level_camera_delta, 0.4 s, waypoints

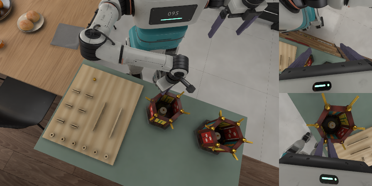R 164 751 276, 0 100 1, -82 0 -57, 17. L 422 589 504, 0 100 0, 99 0 16, 128. Base. Camera 1772, 5 94 33, 100 -5 0

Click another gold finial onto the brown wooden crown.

R500518500500500500483 L500500500
